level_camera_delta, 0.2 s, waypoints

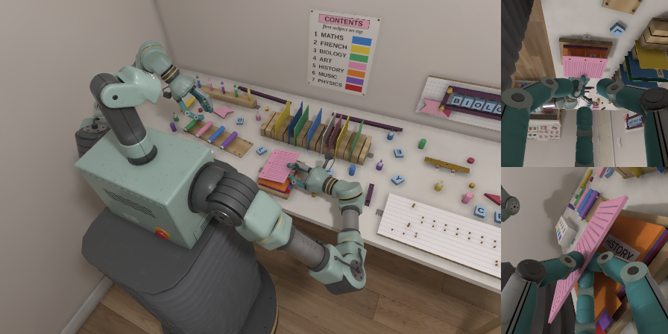R 50 921 740, -75 14 64, 14 99 -5, 1, tips 0 -9 147, 6 5 146, -6 5 146. L -233 724 858, 54 82 -21, -6 29 96, 29, tips 0 23 147, 19 -11 147, -20 -11 147. Base. Camera 996, -8 77 63, 99 10 0

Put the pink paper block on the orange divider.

R499511501499500498499t500511495i490493493m509493494 L500500500500500500501t500500500i500500500m500500500 B500500500
